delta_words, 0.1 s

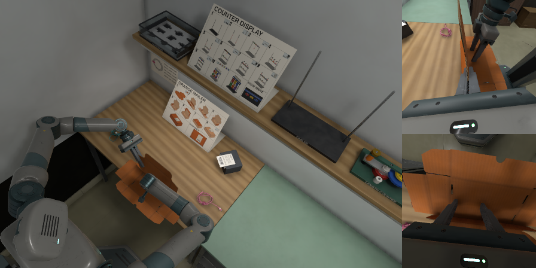R -88 1471 580, 13 98 15, -77 0 63, 70. L -182 1377 716, 51 63 -58, -63 -19 -76, 2. Base. Camera 2308, 9 82 57, 99 -11 0

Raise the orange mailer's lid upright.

R right 1 down 12 near 1 cw 1 tipright 1 open 1 L right 17 up 8 away 21 tipnear 3 tipleft 3 open 1 B500500500
